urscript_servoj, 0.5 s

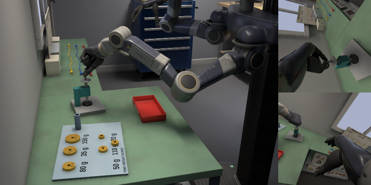R joints 40 98 -35 106 72 -107 58, 458 -136 313, 20 23 -95, 98 2 21, 96, tips 15 -12 123, 21 106 124, 4 106 125, -13 107 122, -28 104 102. L joints 23 79 -48 61 64 -66 -59, 721 138 160, 60 16 -78, -32 95 -4, 0, tips 15 -37 125, 16 -56 126, 7 -44 69, -10 -41 61, -22 -40 56. Torso joints 442. Base. Camera 546 1345 583, -3 -92 -39, -100 4 0
servoj([0.6921, 1.7103, -0.6036, 1.8527, 1.2643, -1.8744, 1.0093]) # right
rq_move(0) # right
set_thumb([0.015, -0.012, 0.123]) # right
set_index([0.021, 0.106, 0.124]) # right
set_middle([0.004, 0.106, 0.125]) # right
set_ring([-0.013, 0.107, 0.122]) # right
set_little([-0.028, 0.104, 0.102]) # right
servoj([0.4037, 1.3834, -0.8359, 1.0647, 1.1160, -1.1578, -1.0290]) # left
rq_move(255) # left
set_thumb([0.015, -0.037, 0.125]) # left
set_index([0.016, -0.056, 0.126]) # left
set_middle([0.007, -0.044, 0.069]) # left
set_ring([-0.010, -0.041, 0.061]) # left
set_little([-0.022, -0.040, 0.056]) # left
set_torso([0.442])
set_base([0.000, 0.000, 0.0000])

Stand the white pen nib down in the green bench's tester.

servoj([0.4025, 1.3850, -0.8351, 1.0625, 1.1164, -1.1593, -1.0293]) # left
rq_move(235) # left
set_thumb([0.016, -0.029, 0.125]) # left
set_index([0.016, -0.064, 0.126]) # left
set_middle([0.007, -0.044, 0.070]) # left
set_ring([-0.010, -0.041, 0.062]) # left
set_little([-0.021, -0.040, 0.056]) # left
